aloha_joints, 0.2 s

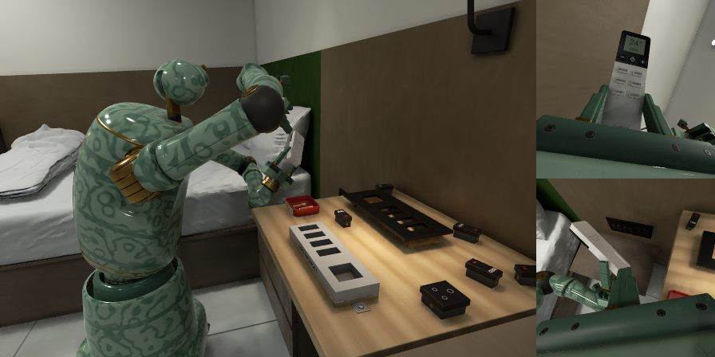R joints 141 15 -79 107 -123 92 32, 547 73 560, 51 40 -76, 63 -78 1, 0. L joints 79 31 -93 115 -29 -139 53, 575 152 453, 66 28 70, -70 -11 71, 51. Torso joints 71. Base. Camera 421 -906 718, 5 95 -31, 100 -7 -5
[1.382, 0.542, -1.631, 2.008, -0.511, -2.420, 0.927, 0.47, 2.454, 0.261, -1.376, 1.869, -2.151, 1.608, 0.552, 0.00, 0.071, 0.000, 0.000, 0.000]

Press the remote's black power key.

[1.406, 0.503, -1.531, 1.980, -0.382, -2.467, 0.704, 0.37, 2.438, 0.235, -1.368, 1.849, -2.206, 1.532, 0.540, 0.00, 0.071, 0.000, 0.000, 0.000]
